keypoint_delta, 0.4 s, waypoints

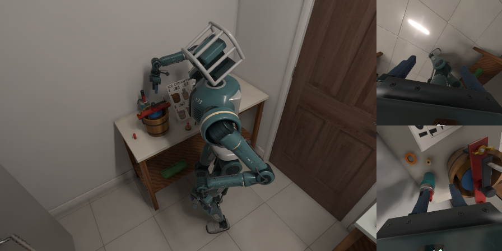R -298 922 1405, -18 98 -8, 38 -1 -93, 48. L 6 1187 631, -3 100 2, -77 -4 63, 110. Base. Camera 1939, -4 68 74, 100 6 0

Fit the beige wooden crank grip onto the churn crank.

R498556555473494441534495490 B500500500
